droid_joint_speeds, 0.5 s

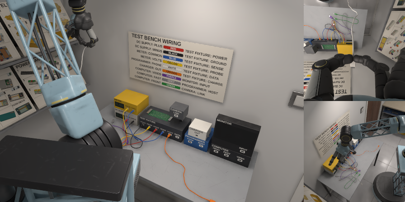R joints -58 28 -48 88 19 63 -60, 725 271 587, 19 -1 -98, 36 93 6, 0, tips 0 -15 158, 30 126 155, 0 6 160, -30 126 155. Torso joints 677. Base. Camera -403 -237 975, 85 12 -52, 15 -99 2

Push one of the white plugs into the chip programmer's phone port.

[0.00, 0.00, 0.00, 0.00, 0.00, 0.00, 0.00, 1.00, 0.000, 0.000, 0.000, 0.000, 0.000, 0.000, 0.000, 0.000, 0.000, 0.000, 0.000, 0.000, 0.001, 0.000, 0.000, 0.000]
